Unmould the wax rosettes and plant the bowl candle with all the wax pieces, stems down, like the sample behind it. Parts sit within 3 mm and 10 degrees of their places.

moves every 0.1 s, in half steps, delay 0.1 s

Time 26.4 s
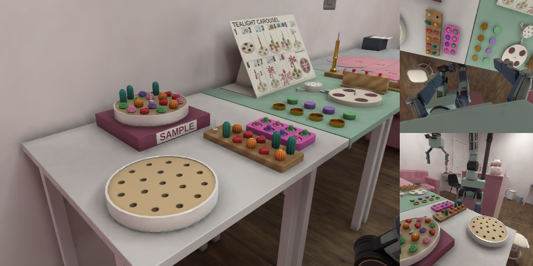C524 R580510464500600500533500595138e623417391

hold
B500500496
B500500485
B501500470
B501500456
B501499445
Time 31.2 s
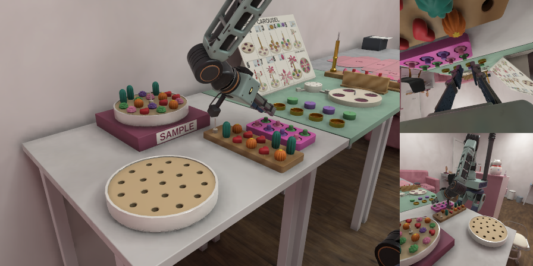C524 R545575465560558556432500574025e556470402

R499518502
R499520502
R500518500
R500514500
R500510500
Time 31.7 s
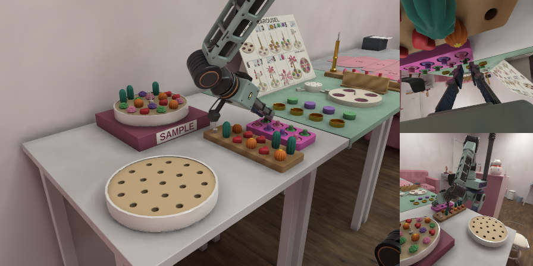C524 R545579465561558555432501574020e555473403

hold
hold
hold
R500500500500500500488
hold
hold
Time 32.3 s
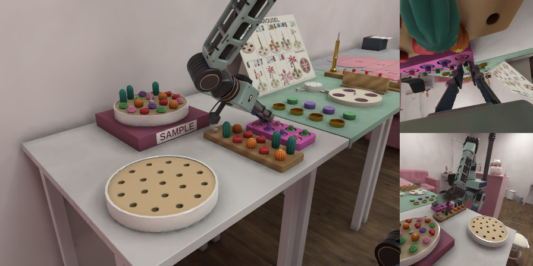C524 R545580465560558555432500574020e554473403

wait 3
R500500500500500500497
R500500500500500500497
R500500500500500500497
R500500500500500500497
R500500500500500500497
R500500500500500500497
R500500500500500500497
R500500500500500500497
R500500500500500500497
R500500500500500500497
R500492500500500500497
R500474500500500500497
R495462489496500507497
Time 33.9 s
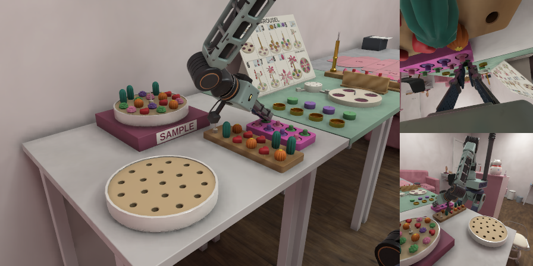C524 R545579465560558555432500574011e554473403

R489456470486500517497
R485462451475500526497
R481472439466500535497
R479482435463500540497
R478488432462502542504
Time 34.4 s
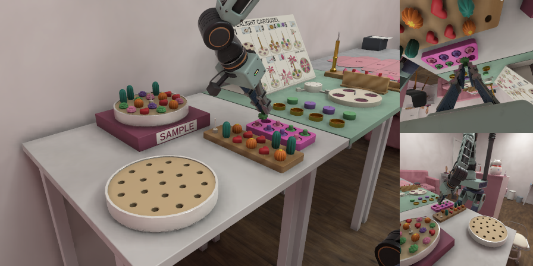C524 R541570453544580541432500573011e565454404

R478492432462502542500
R480496433461500539500
R478502432461500539500
R478506432460500541500
R478508432460500541500
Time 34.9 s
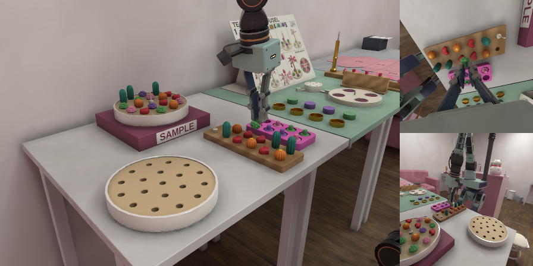C524 R536569434509599509432500573011e585437411

R479512435462500542500
R479520435462502542500
R479526435460502541500
R481532439461500539500
R481538446468500536500
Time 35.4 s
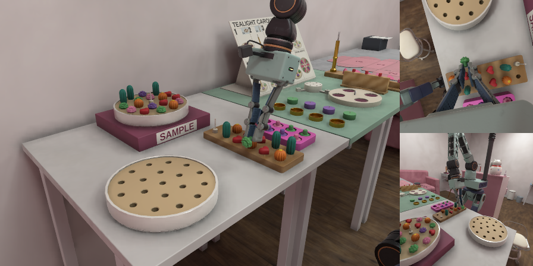C524 R530574416473593475432500573011e600437430

R484540460476500528500
R491538477484500516500
R497530491
R499518497
hold
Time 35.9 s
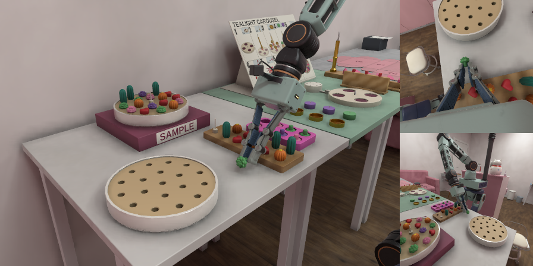C524 R528584409458582461432500573011e609457454

R500502500
R500502500
hold
hold
R500502500
R500504500
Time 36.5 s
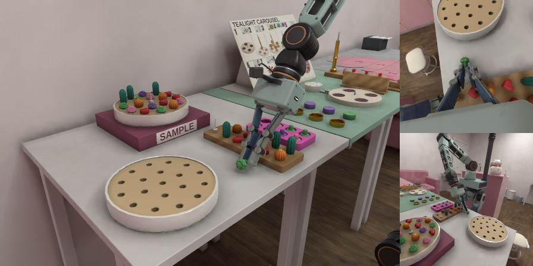C524 R528584408458582461432500573011e608458454

R500506500
R500508500
R500508500
R500506500
R500506500
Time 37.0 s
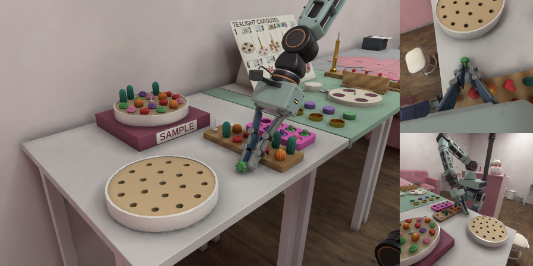C524 R528586408459582461432501573011e607459455

R500508500
R500500500
hold
hold
hold
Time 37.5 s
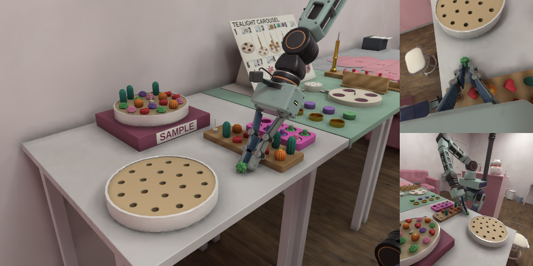C524 R528587408459582461432501573011e607460455

hold
hold
R500500500500500500526
hold
hold
hold
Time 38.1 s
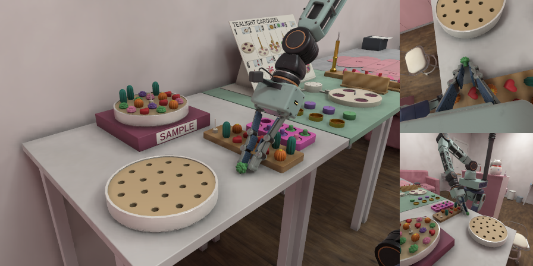C524 R528587408459582461432501573017e607460455

hold
hold
hold
R499488502
R499470502
R501462496510500490500
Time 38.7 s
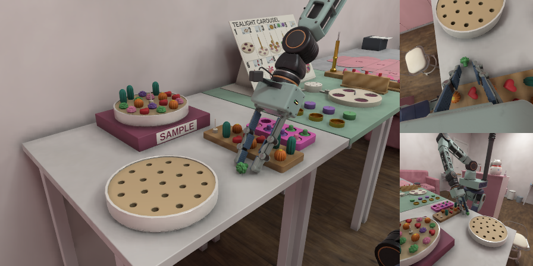C524 R528586408458582461432500573037e608459455

R497464491521500476500
R490472486530500467500
R489478488531500465500e414430345
R488484489532500464500e427462366
R490490490537500460500e428488378
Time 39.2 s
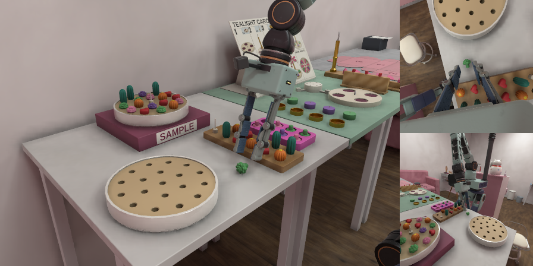C524 R527577406477595478432501573037e593439425

R488492489542500456500e421508381
R485496490543500454500e417530391
R486500488544500453500e412552394
R487504487544500453500
R489506488542500456500
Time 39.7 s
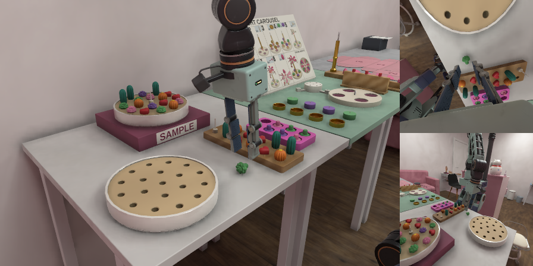C524 R523575404517598514433501574037e572443395

R491510492539498461500
R493514493534498465500
R495514494526500472500
R498514496519500479500
R500512500511500488500
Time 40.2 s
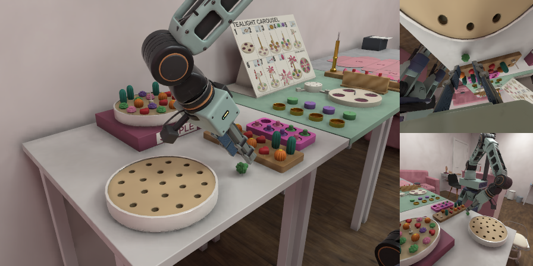C524 R520577401547577543433500574037e555467378

R500512500504500493500
R500506500
hold
hold
hold
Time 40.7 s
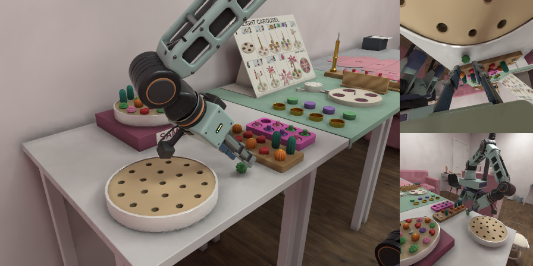C524 R520579401552571547433500574037e552474376

hold
R497510501501500498500
R494522501501502498500
R496526502
R498522503
R500518500
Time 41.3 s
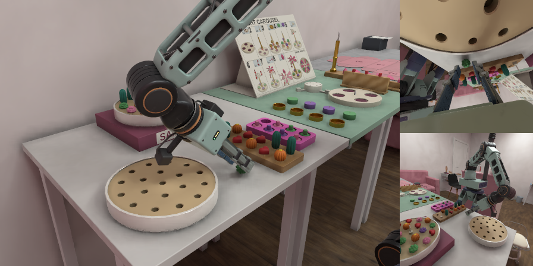C524 R519582401553571547433500575037e550478376

R500512500
R500506500
hold
hold
hold
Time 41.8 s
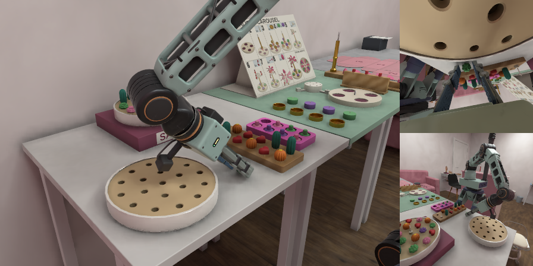C524 R519585401553571547433500575037e550481376

hold
R500502500
R500504500
R500504500
R500504500
R500504500
R500500500
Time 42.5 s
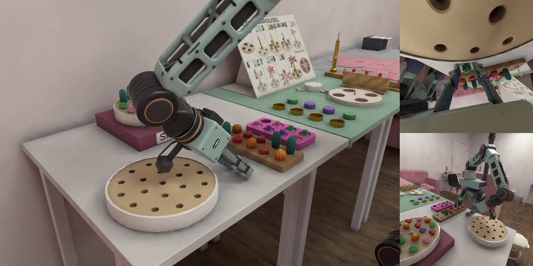C524 R519586401553571547433500575037e550481376

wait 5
R500500500500500500483
hold
hold
hold
hold
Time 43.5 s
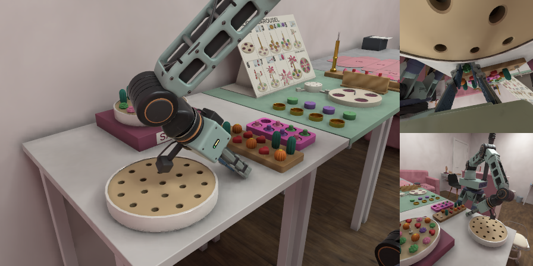C524 R519586401553571547433500575025e550481376

hold
R500500500500500500493
R500500500500500500504
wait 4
R494484498497500505500
R486468495492500509500
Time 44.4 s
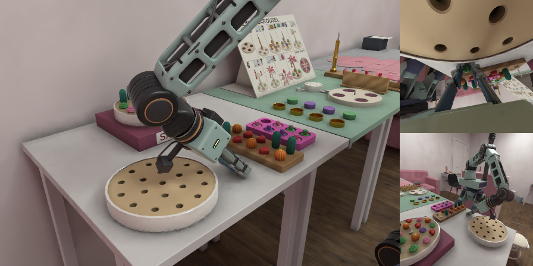C524 R519586401553571547433500575025e550481376

R474460492482500519500
R462464489475500529500
R451466486468500536500
R444470483463500540500
R442474485462500542500
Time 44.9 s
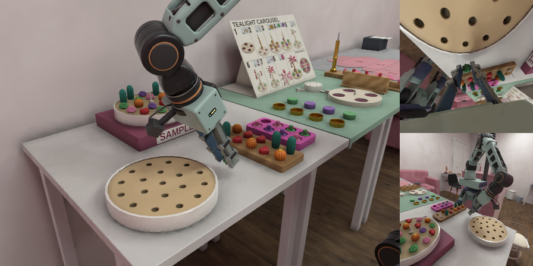C524 R511577398535588533433500574025e556464383

R442480485462500542500
R441484484461500543500
R441486484461500543500
R441488484461500543500
R442492485461500543500
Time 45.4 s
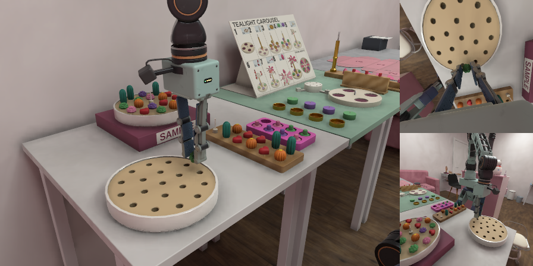C524 R497572394502600501433500574025e567450400

R442496485461500543500
R444500483461500543500
R447502486464500539500
R453504490469500535500
R462508491475500529500
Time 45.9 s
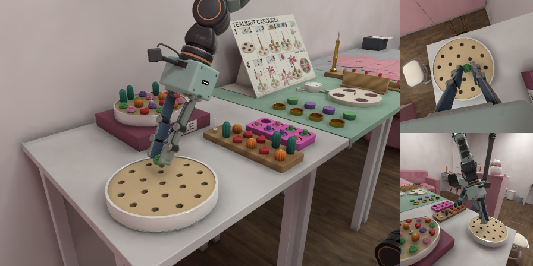C524 R480571389461585465433500574025e574456427

R473510494481500521500
R485510494487500513500
R492510497493500507500
hold
R498502499
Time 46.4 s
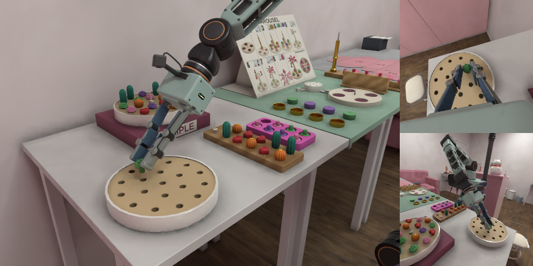C524 R473573388448571452432500574025e578472443

R500502500500500500500
hold
hold
hold
R502510501499500502500
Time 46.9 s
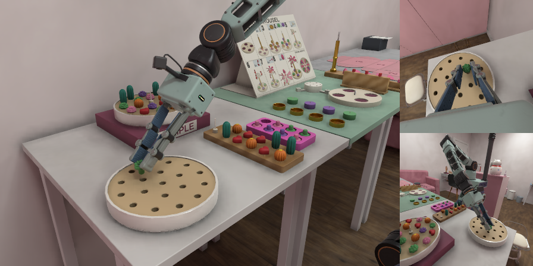C524 R473573387448571452432500574025e578473443

R503520499499498502500
R503522499499498502500
R500516500
R500512500
R500510500
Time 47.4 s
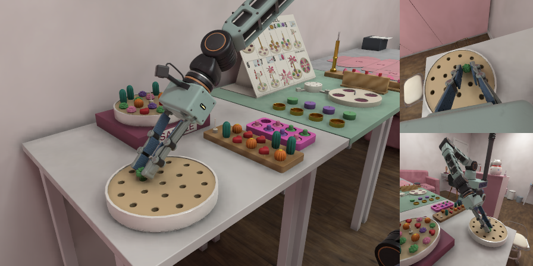C524 R474577387447570451432500573025e577477445

R500510500
R500506500
R500504500
hold
hold
R500502500500500500510
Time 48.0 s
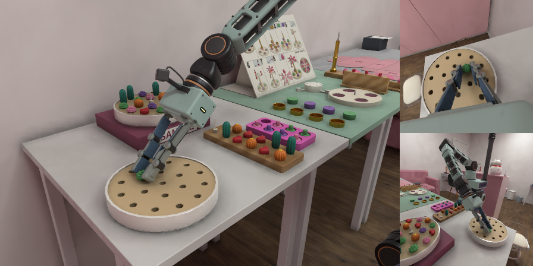C524 R474579387447570451432499573025e577479445

R500502500500500500506
hold
hold
R500492500
R501476498
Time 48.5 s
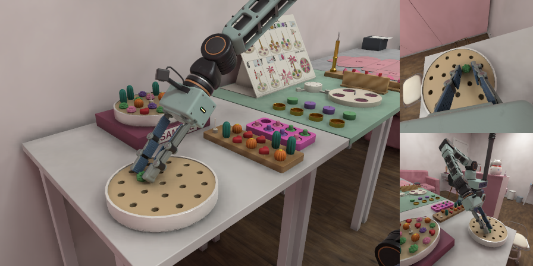C524 R474579387447570451432500573031e577479445

R509456508504500493500
R527444528513500485500
R548450547525500474500
R564464565533498462500
R571474577539498457500
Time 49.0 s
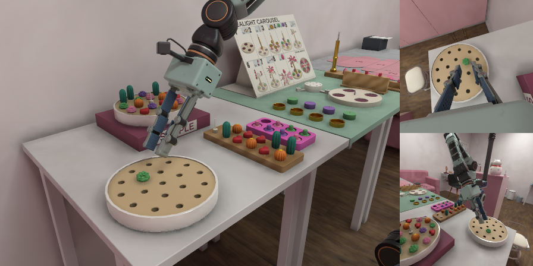C524 R479569394455579459432500573031e579460437

R575482582540500455500
R576486583543500454500
R575492585544500453500
R575500582541500453500
R575504582541500453500
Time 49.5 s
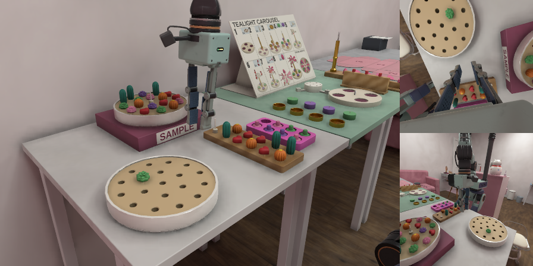C524 R501563418497600497432500573031e577445415

R576508583543500454500
R575512582543500454500
R576516583541500453500
R576520583541500453500
R573524581542500456500
